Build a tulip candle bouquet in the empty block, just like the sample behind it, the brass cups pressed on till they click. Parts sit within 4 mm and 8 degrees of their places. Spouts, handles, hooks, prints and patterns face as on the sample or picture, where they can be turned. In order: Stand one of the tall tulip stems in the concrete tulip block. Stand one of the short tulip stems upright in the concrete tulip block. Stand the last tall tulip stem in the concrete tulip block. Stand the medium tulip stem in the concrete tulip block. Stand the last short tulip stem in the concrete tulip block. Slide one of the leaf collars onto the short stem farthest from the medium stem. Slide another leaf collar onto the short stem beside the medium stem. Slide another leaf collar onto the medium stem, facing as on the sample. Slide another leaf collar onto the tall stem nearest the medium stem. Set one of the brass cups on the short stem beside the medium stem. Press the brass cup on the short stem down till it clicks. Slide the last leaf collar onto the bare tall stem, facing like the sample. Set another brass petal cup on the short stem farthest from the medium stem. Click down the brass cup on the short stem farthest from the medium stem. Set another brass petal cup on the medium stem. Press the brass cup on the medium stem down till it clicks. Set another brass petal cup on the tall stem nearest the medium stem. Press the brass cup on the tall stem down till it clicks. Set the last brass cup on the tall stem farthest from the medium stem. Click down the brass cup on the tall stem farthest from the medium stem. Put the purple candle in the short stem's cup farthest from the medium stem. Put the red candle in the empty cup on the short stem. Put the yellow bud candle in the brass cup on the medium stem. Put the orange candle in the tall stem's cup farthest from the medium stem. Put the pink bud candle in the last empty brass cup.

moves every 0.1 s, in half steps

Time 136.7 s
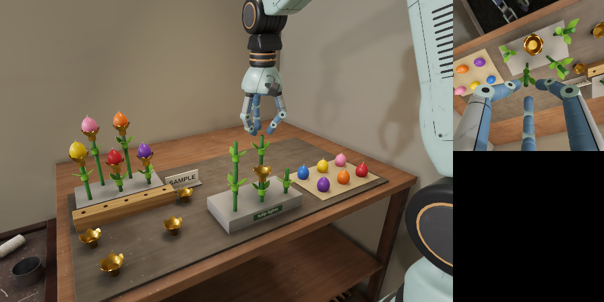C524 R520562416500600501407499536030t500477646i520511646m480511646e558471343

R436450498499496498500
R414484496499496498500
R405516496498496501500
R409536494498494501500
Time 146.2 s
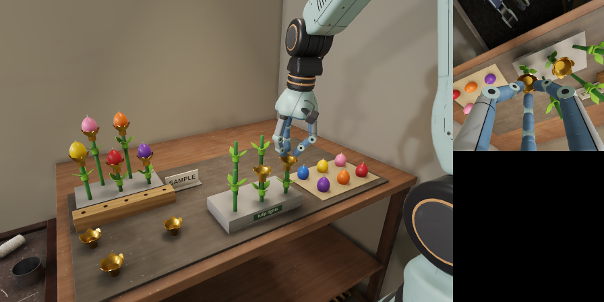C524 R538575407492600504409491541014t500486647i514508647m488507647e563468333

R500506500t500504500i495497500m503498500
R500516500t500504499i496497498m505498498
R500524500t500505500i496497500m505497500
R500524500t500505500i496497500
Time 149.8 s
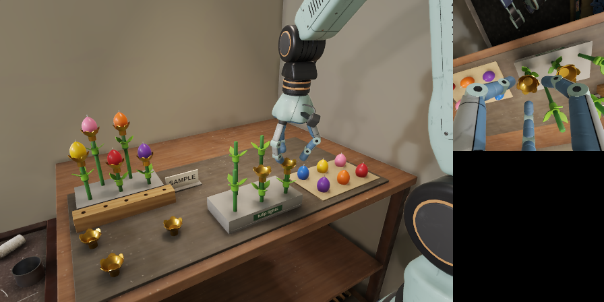C524 R538578407497600502404497528051t500467647i529516647m471517647e562469337

R498506501498490496500
R500504500498492496500
R500504500499494498500
hold
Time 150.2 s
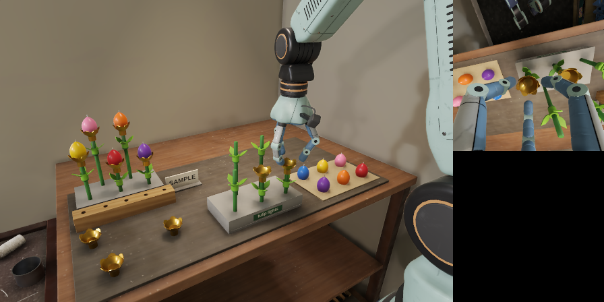C524 R538579407500600500402500522049t500467647i528516646m471516647e561469338

hold
hold
R500500500501498497500
R501502502
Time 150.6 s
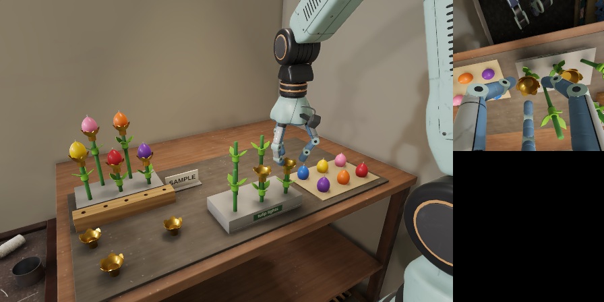C524 R538579408501600501402501521049t500467647i528516646m471516647e561469338

R501512502
R500520500
R500522500
R500518500
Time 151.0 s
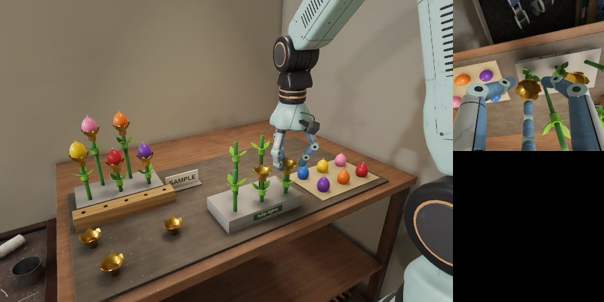C524 R538583408501600501402501521049t500467647i528516646m471516647e560470340

R500512500
R500508500
hold
hold
Rt500505500i496498500m505498500
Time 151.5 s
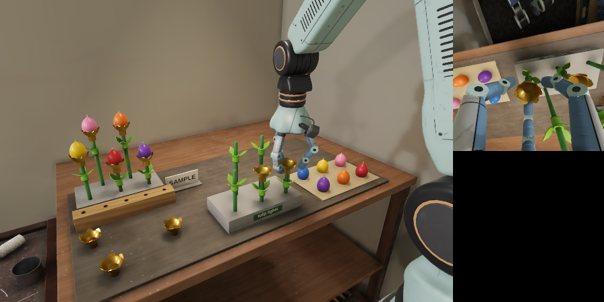C524 R538585408501600501402501521049t500467647i528516646m471516647e560470341

hold
Rt500505500i496498500m505498500
Rt500505500i496498500m504497500
Ri496498500m504498500
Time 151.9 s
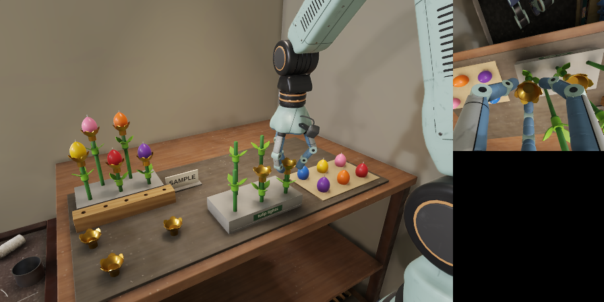C524 R538585408501600501402501521039t500473647i524514646m477514647e560470341

Rt500503499i497498499m504498499
Rt500506498i492495497m508495497
Rt500509496i489493495m511493495
hold
